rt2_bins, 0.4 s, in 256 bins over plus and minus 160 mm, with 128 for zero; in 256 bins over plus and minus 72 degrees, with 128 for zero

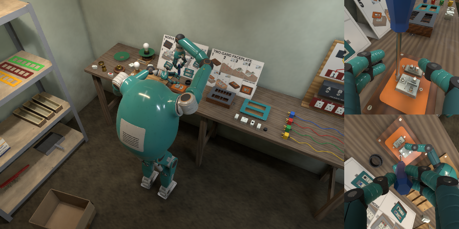R 495 61 1042, -3 -1 -100, -81 59 1, 14, tips 0 -17 145, 12 13 146, -12 16 146. L 491 67 915, 37 -87 -33, -92 -39 -1, 49, tips 0 34 145, 12 -33 146, -12 -32 146. Base. Camera -874 -666 2171, 59 34 -73, 50 -87 0

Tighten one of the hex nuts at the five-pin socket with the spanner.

0 130 127 128 128 128 213 254 128 128 128 128 128 128 128 128 128 128 128 128 128 128 128 156 128 128 128 128 128 128 128 128 128 128 128 128
